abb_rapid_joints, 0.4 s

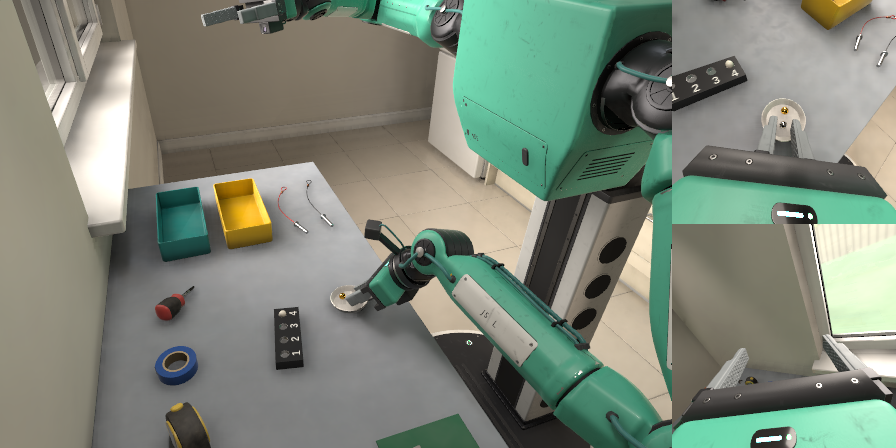R joints 33 88 -22 136 40 -24 -114, 544 -298 450, 88 46 -8, 45 -88 -17, 110. L joints 33 42 -75 131 20 -59 -145, 406 30 31, 42 -53 -73, -77 -63 1, 20. Torso joints 655. Camera 649 609 602, -27 -79 -56, -95 33 0
T_ROB_R: MoveAbsJ [32.9,88.1,-21.7,136.4,39.7,-24.2,-114.1], vmax, fine, tool0;
T_ROB_R: g_MoveTo 110.0;
T_ROB_L: MoveAbsJ [33.0,42.1,-75.2,131.4,19.6,-59.3,-144.6], vmax, fine, tool0;
T_ROB_L: g_MoveTo 20.5;
Set_torso [655.5];

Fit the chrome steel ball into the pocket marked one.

T_ROB_R: MoveAbsJ [32.9,88.1,-21.6,136.4,39.7,-24.1,-113.9], vmax, fine, tool0;
T_ROB_L: MoveAbsJ [32.9,41.1,-75.7,129.7,18.9,-58.8,-144.8], vmax, fine, tool0;
